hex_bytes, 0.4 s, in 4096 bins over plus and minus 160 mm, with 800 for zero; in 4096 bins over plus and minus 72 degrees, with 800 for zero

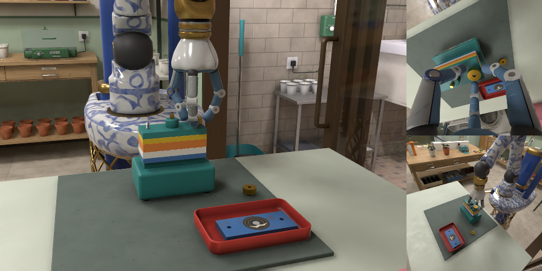R -14 209 781, 1 100 0, 82 0 -57, 35, tips 0 -25 146, 22 12 146, -22 13 146. Base. Camera 365, 0 30 95, 100 -1 0

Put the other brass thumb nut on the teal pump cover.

8228776768007FF81CBC18007E180180180F800800800800800800800
